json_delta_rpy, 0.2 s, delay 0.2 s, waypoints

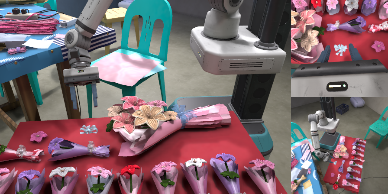R 605 376 95, -13 69 -71, 98 17 -1, 54. Camera 443 1040 547, -4 -84 -54, -100 5 0

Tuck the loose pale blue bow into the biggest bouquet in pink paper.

{"arm": {"position": {"x": -3.8, "y": 25.0, "z": -46.7}, "rotation": {"roll": 0.0, "pitch": 0.0, "yaw": -0.1}, "grip": 0.70}}
